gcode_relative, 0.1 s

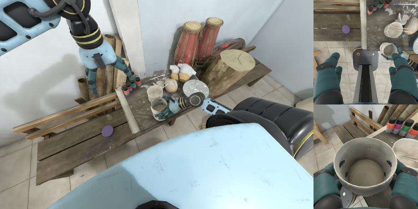R 349 -169 100, 41 67 -62, 82 -56 -6, 92, tips 19 -54 131, 19 54 131, -19 53 131, -19 -53 131. L 404 1 380, 0 0 -100, 0 -100 0, 112, tips 19 66 131, 19 -66 131, -19 -66 131, -19 66 131. Camera 111 -30 663, 43 -21 -88, -44 -90 0

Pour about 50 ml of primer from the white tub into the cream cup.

T1 G91 G1 X3.1 Y-5.7 Z3.9 A-1.6 B3.0 C-1.6 S77.9
